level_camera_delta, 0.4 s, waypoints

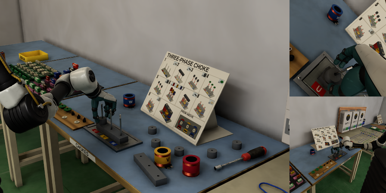R -173 608 1381, -2 100 3, 62 -1 78, 44, tips 15 17 124, 24 77 126, 6 77 125, -10 40 65, -21 39 60. Base. Camera 663, 0 35 94, 100 1 0

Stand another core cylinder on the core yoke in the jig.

R509421498500500500505t500497500i500502500m500502500r500500500l500501499 B500500500
